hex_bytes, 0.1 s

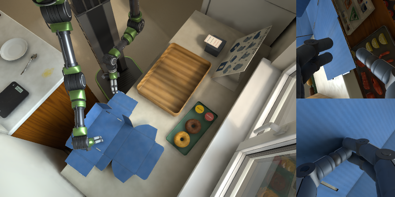R -363 1305 222, 44 84 31, 80 -52 29, 0, tips 0 0 142, 12 5 147, -12 8 146. L -278 1304 576, 9 53 -84, -5 85 53, 33, tips 0 24 145, 12 -26 146, -12 -26 146. Base. Camera 2120, -3 93 37, 100 3 0

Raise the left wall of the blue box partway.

800800800800800800FFF8008008008008008008008008007C67267D883082A820BB180080D8048007EE80B8007EE80B800800800
